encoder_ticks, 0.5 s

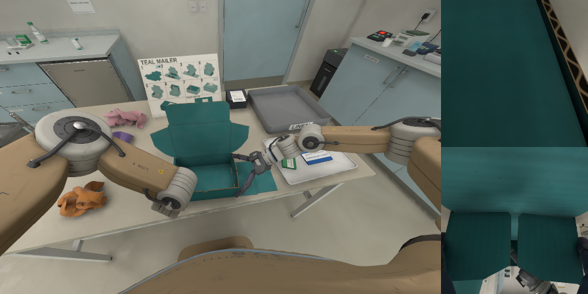R joints 70 46 -102 97 -26 18 -40, 374 -112 35, 2 79 -62, -100 3 0, 126, tips 0 -86 138, 0 83 141. L joints 86 -10 -129 103 -82 -52 123, 415 101 15, 70 5 -71, 3 100 9, 6, tips 0 18 147, 0 -5 143. Torso joints 495. Base. Head -10 50. Camera 96 -16 560, 63 -11 -77, -17 -99 0
2847,2574,892,3149,1756,2248,1589,126,0,-86,138,0,83,141,3023,1932,585,3215,1114,1457,3449,6,0,18,147,0,-5,143,495,0,0,2048,1935,2618

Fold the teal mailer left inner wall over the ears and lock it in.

2845,2578,892,3153,1759,2246,1587,126,0,-77,143,0,63,148,3087,1977,589,3305,1172,1467,3438,16,0,20,147,0,-13,145,495,0,0,2048,1936,2618
